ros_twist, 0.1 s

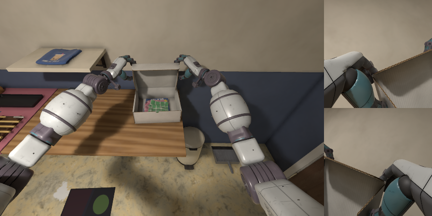R 957 -99 1074, 59 51 -63, 61 24 76, 60, tips 21 17 153, 29 98 155, 6 98 154. L 941 175 1078, 66 -42 -63, -62 16 -76, 60, tips 21 -18 154, 30 -98 155, 6 -99 154. Base. Head 0 43. Camera 164 0 1505, 73 0 -68, 0 -100 0

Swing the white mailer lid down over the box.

right_twist: {linear: {x: -0.034, y: 0.001, z: -0.008}, angular: {x: -0.01, y: -0.14, z: -0.01}}
right_gripper: {position: 0.060}
right_thumb: {thumb_x: 0.000, thumb_y: 0.000, thumb_z: 0.000}
right_index: {index_x: 0.000, index_y: 0.000, index_z: 0.000}
right_middle: {middle_x: 0.000, middle_y: 0.000, middle_z: 0.000}
left_twist: {linear: {x: -0.033, y: -0.003, z: -0.014}, angular: {x: 0.01, y: -0.14, z: 0.00}}
left_gripper: {position: 0.060}
left_thumb: {thumb_x: 0.000, thumb_y: 0.000, thumb_z: 0.000}
left_index: {index_x: 0.000, index_y: 0.000, index_z: 0.000}
left_middle: {middle_x: 0.000, middle_y: 0.000, middle_z: 0.000}
cmd_vel: {linear: {x: 0.000, y: 0.000}, angular: {z: 0.00}}
head: {pan: 0.00, tilt: 0.00}
